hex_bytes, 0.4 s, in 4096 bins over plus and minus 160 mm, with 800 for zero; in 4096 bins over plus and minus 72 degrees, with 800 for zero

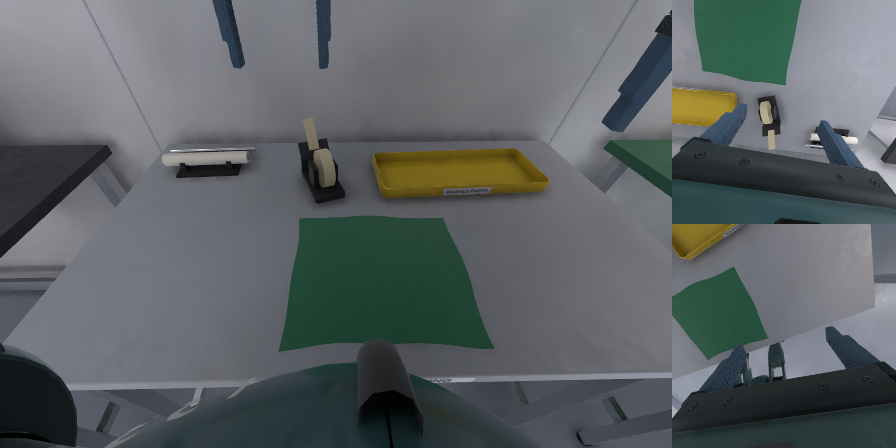R 325 107 240, 0 100 0, 99 0 -14, 110. L -70 91 385, 1 100 0, -100 1 5, 98. Base. Head 8 45. Camera 391, 0 71 70, 100 0 0

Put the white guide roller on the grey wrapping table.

8008008008008008000005A5B80A4A84C7E04F8830800800800800800
